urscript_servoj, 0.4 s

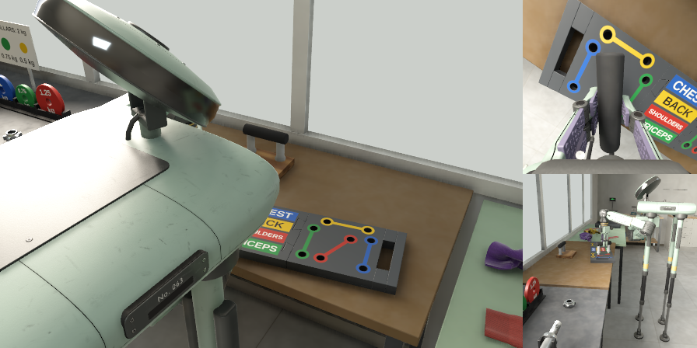R joints -113 106 64 124 62 101 116, 464 249 119, 1 0 -100, 72 -70 1, 31. Torso joints 565. Base. Camera -262 -488 791, 69 49 -53, 58 -81 -1
servoj([-1.9725, 1.8442, 1.1100, 2.1703, 1.0778, 1.7668, 2.0305])
rq_move(189)
set_torso([0.565])
set_base([0.000, 0.000, 0.0000])

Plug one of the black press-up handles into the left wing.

servoj([-1.9768, 1.8394, 1.1152, 2.1735, 1.0794, 1.7651, 2.0368])
rq_move(255)
set_base([0.000, 0.000, 0.0001])
